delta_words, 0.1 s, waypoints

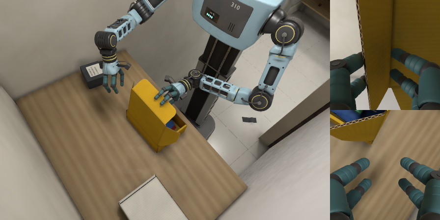R -120 880 619, 15 92 -36, -29 -30 -91, 43, tips 18 -30 131, 19 30 131, -19 30 131, -19 -30 131. L 78 846 528, -76 0 -65, 0 100 0, 19, tips 19 16 130, 19 -19 131, -19 -20 130, -19 15 130. Base. Camera 1129, 11 86 50, 99 -12 0

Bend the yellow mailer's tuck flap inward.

R right 1 away 1 tipaway 0 close 1t500500500i500500500m500500500 L right 39 up 22 away 33 tipaway 6 tipright 7 open 8t500504501i500496500m500500501r500503501 B500500500
